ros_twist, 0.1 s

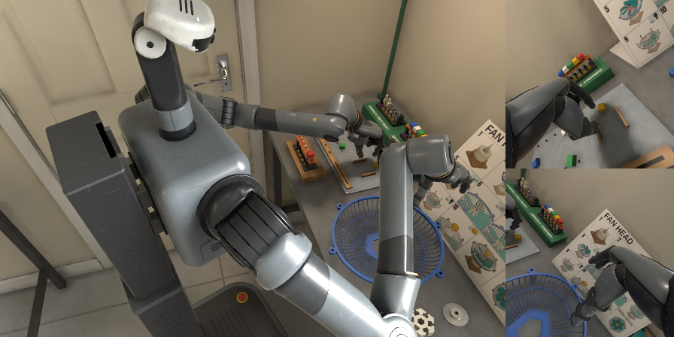R 560 -233 193, 0 0 -100, 100 0 0, 96, tips 17 -13 122, 29 106 123, 6 107 125, -18 107 121. L 637 49 60, 3 -2 -100, -96 28 -3, 14, tips 16 -25 123, 25 -68 125, 6 -44 75, -13 -40 66. Base. Camera -68 -530 897, 31 62 -72, 86 -51 -7

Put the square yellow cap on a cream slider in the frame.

right_twist: {linear: {x: 0.000, y: 0.000, z: 0.000}, angular: {x: 0.00, y: 0.00, z: 0.00}}
right_gripper: {position: 0.096}
right_thumb: {thumb_x: 0.000, thumb_y: 0.000, thumb_z: 0.000}
right_index: {index_x: 0.000, index_y: 0.000, index_z: 0.000}
right_middle: {middle_x: 0.000, middle_y: 0.000, middle_z: 0.000}
right_ring: {ring_x: 0.000, ring_y: 0.000, ring_z: 0.000}
left_twist: {linear: {x: 0.080, y: -0.054, z: -0.059}, angular: {x: 0.02, y: -0.03, z: -0.32}}
left_gripper: {position: 0.014}
left_thumb: {thumb_x: 0.000, thumb_y: 0.000, thumb_z: 0.000}
left_index: {index_x: 0.000, index_y: 0.000, index_z: 0.000}
left_middle: {middle_x: 0.000, middle_y: 0.000, middle_z: 0.000}
left_ring: {ring_x: 0.000, ring_y: 0.000, ring_z: 0.000}
cmd_vel: {linear: {x: 0.000, y: 0.000}, angular: {z: 0.00}}
